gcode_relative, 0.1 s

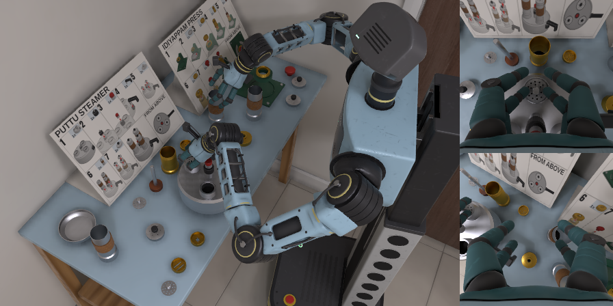R 510 -204 961, 54 16 -83, 28 -96 0, 65, tips 19 -41 131, 19 41 131, -19 41 131, -19 -41 131. L 539 12 893, 57 -16 -81, -27 -96 -1, 22, tips 19 19 131, 19 -19 131, -19 -19 131, -19 19 131. Base. Camera 187 820 2022, 16 -59 -79, -96 -26 0

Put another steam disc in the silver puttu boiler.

T1 G91 G1 X0.0 Y0.0 Z0.0 A0.0 B0.0 C0.0 S65.1
T2 G91 G1 X1.1 Y2.4 Z10.3 A0.0 B0.0 C0.0 S22.4
